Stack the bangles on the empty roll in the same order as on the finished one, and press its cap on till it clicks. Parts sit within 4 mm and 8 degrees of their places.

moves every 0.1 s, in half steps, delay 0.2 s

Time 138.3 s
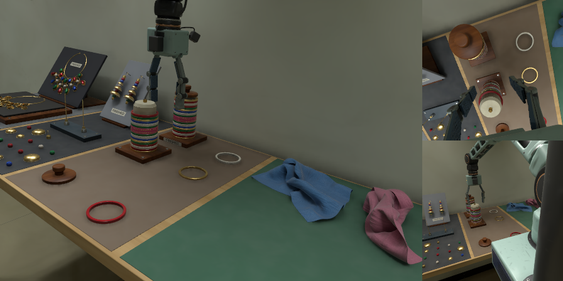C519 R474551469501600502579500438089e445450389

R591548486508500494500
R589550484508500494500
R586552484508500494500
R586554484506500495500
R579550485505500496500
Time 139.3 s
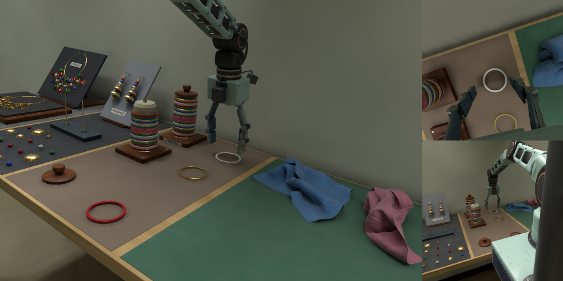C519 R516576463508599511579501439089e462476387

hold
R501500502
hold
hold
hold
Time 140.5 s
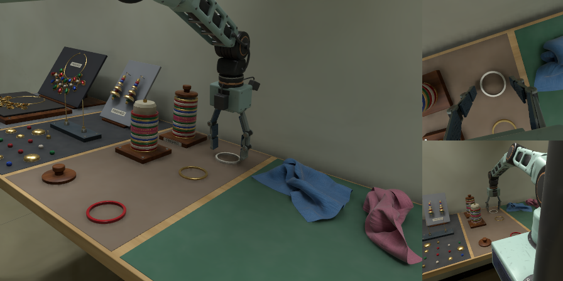C519 R517580463508599511579500439090e463480388

R502504499
hold
hold
hold
R500500500500500500475
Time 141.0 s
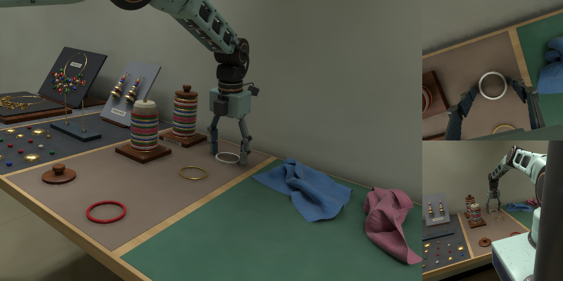C519 R518583463508599511579500439089e463482388

hold
hold
hold
hold
hold
R500496500
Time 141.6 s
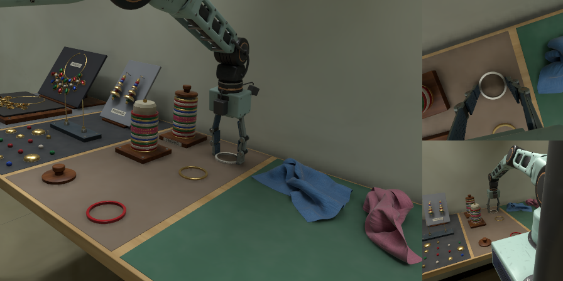C519 R517583463508599511579500439071e463482388

R500484500499500498490
R490462501
R476440499e496446483
R462426498e490430479
R448418497
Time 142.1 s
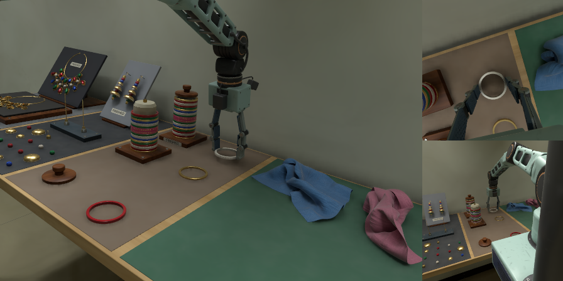C519 R516578463509599511579499439071e462478388

R433418499
R425422498
R422430498
R418434499
R415440499
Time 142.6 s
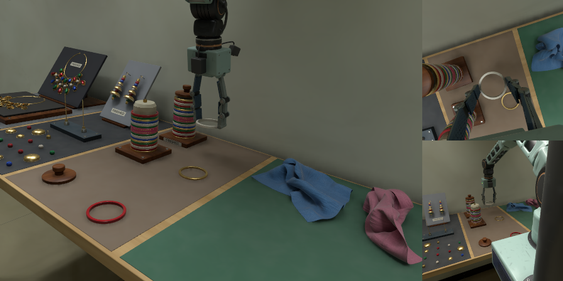C519 R500556462509599511579499439071e456456382

R409446498
R405454497
R401466498
R409482498
R419498501
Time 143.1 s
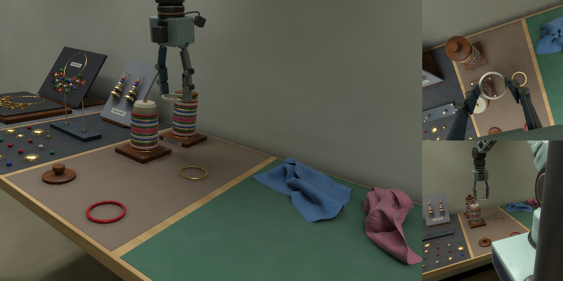C519 R476542462509599511579500439071e443438377

R439508499
R463510500
R483508499
R494506500
hold
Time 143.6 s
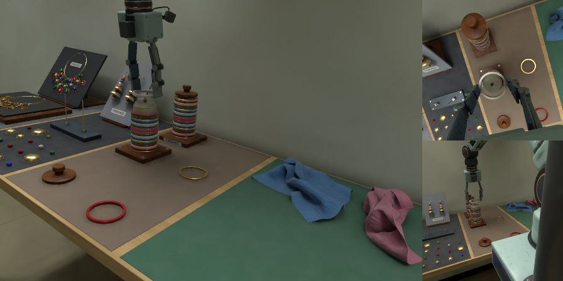C519 R459542461509599511579500439071e434432377

hold
hold
R500500500
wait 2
R500510500
R498520501
R498530501e511512507
R500532500
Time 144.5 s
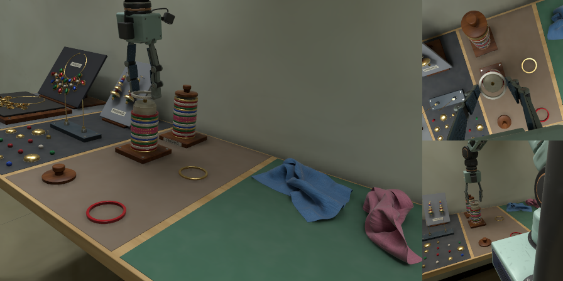C519 R458543461508599511579500439071e434432377

R502532499
R501528502
R501520502
R500512500
R500508500
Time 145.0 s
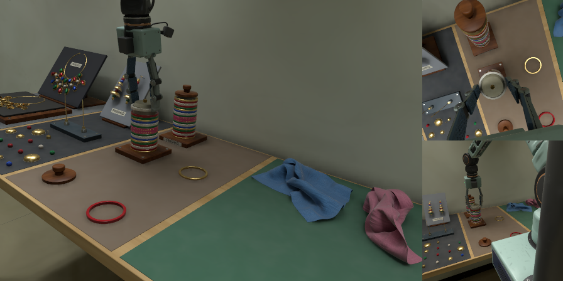C519 R458551461508599511579500439071e437435380

hold
R500500500
hold
hold
hold
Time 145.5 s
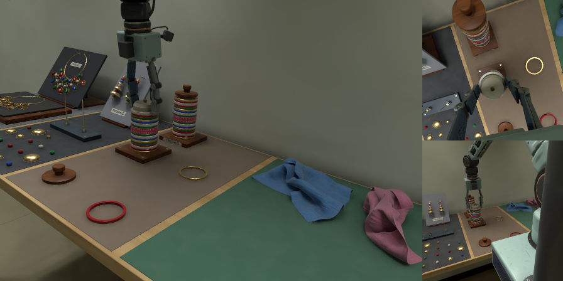C519 R458553462508599511579500439071e437436380

R500500500500500500519
hold
hold
hold
hold
hold
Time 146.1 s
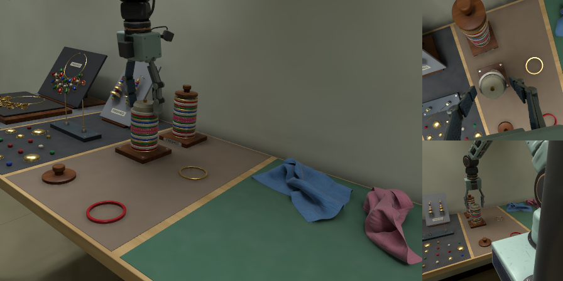C519 R458553462508599511579500439090e437436380

R495498494
R487496485
R476490465
R460484444
R457488421497500503500
R465500404495500504500
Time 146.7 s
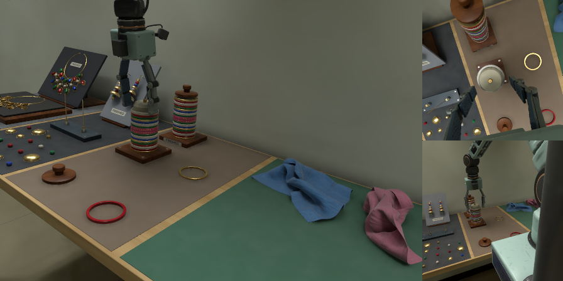C519 R455551456508599511579500439090e435433378

R480516396495500504500
R492526392494500505500
R501534394492500506500
R510540394491500505500e513490463
R516542395493500504500
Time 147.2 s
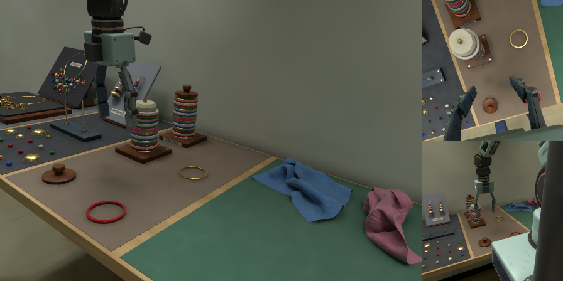C519 R448554430505600508579500439090e429422364

R518544398494500505500
R519548399494500505500
R521552401493500504500
R521548411494502502500
R518544422
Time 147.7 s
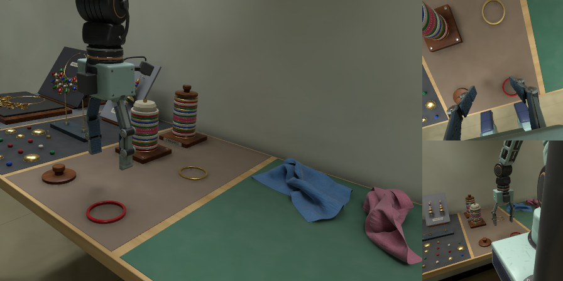C519 R453566402501600503579501439090e434421356

R512536440498500501500
R507524462
R503512482
R500506494
R500502497
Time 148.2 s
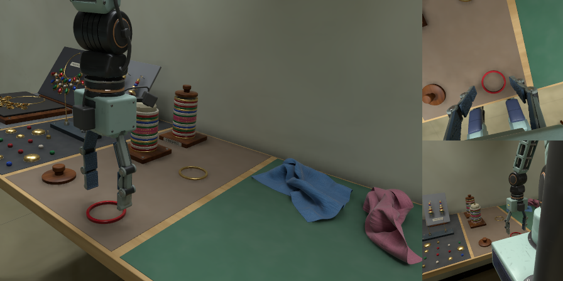C519 R457576386500600501579501439090e440424353

hold
hold
hold
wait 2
R501510502
R500520503
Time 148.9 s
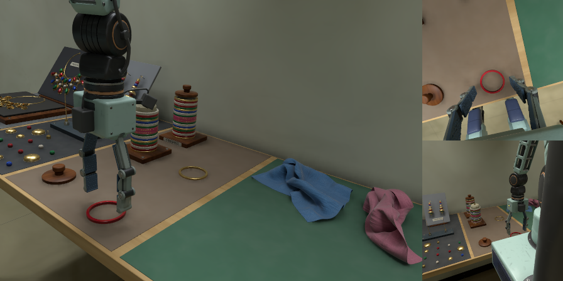C519 R457576385500600500579500439090e440424354

R498526501
R500526500
R500520500
R500512500
R500504500
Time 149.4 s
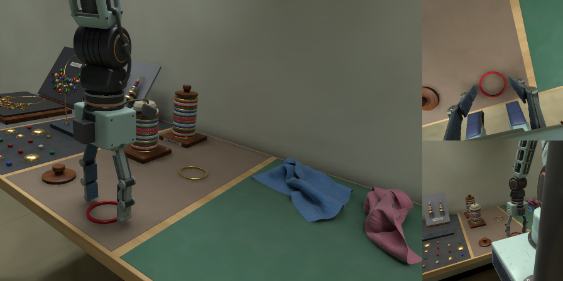C519 R457582385500600500579500439090e443428358

R500502500
hold
hold
R500500500500500500478
hold
hold
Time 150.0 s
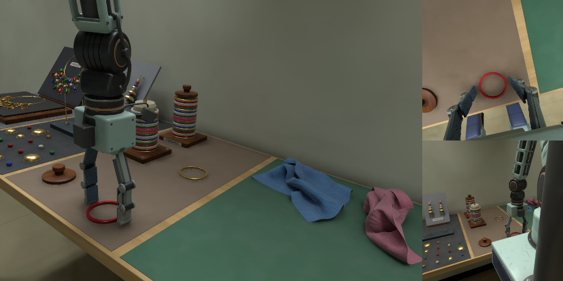C519 R457583385500600500579500439090e444429360

hold
hold
hold
R502500499
R501490502499500498496
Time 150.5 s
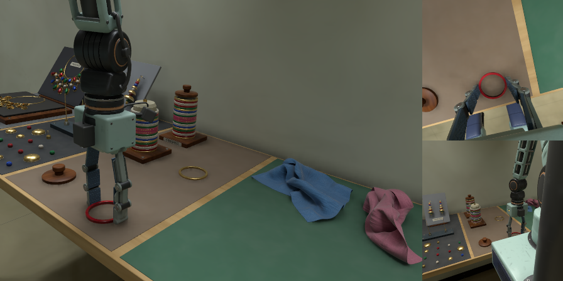C519 R457582385500600501579501439070e444429359

R501476507
R499458527
R502444548
R502436567
R502434577e484486490
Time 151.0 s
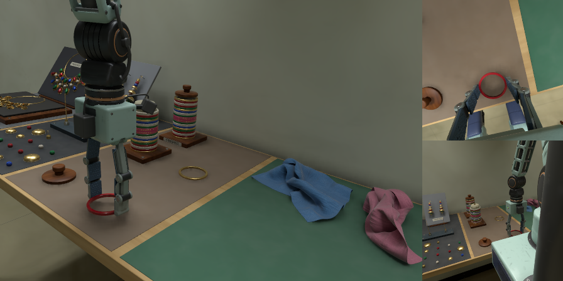C519 R457577388501600500579500439070e441426357

R503434584
R504438585
R501442588
R503444590
R504446594
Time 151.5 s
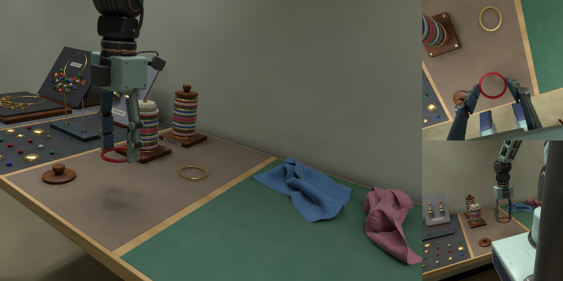C519 R457560408500600500579500439070e435422355

R504450594
R504454597
R504460597
R503468600
R505476601
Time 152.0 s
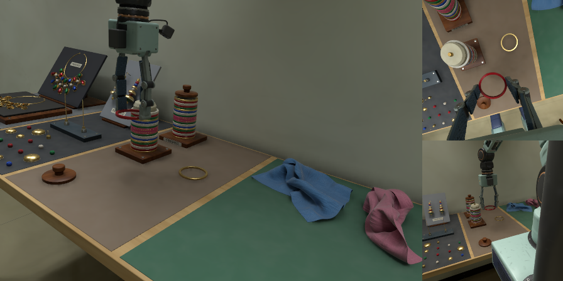C519 R458546433500600500579500439070e436425364

R506490590
R504502576
R502508548
R501508526
R500506513
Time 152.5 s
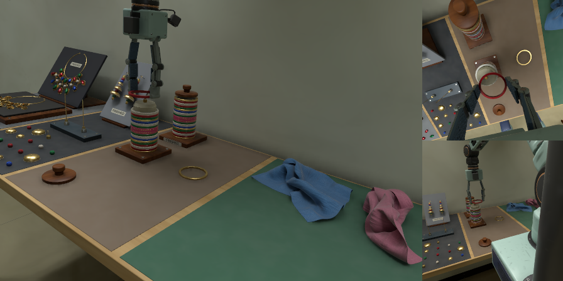C519 R459541458500600499579500439070e438436379

hold
R501502502
hold
hold
R500500500
hold
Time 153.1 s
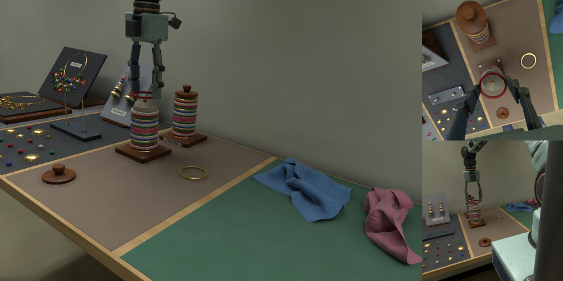C519 R459543462500600500579500439070e439439382

hold
R501512502e508510501
R501524502
R501534502
R498534501
R498528501
R500518500
